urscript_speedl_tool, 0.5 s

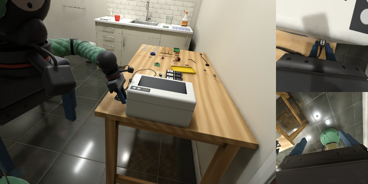R -139 211 193, 0 100 0, -40 0 -92, 110. L -26 441 656, 43 90 -8, -19 0 -98, 24. Base. Camera 493, 5 51 86, 100 -9 0

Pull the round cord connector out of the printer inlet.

speedl(in_tool([0.001, 0.000, 0.001, 0.00, 0.00, 0.00]), a=5) # right
rq_move(0) # right
speedl(in_tool([-0.016, 0.002, -0.007, 0.00, 0.00, 0.00]), a=5) # left
rq_move(255) # left
set_base([0.000, 0.000, 0.000])
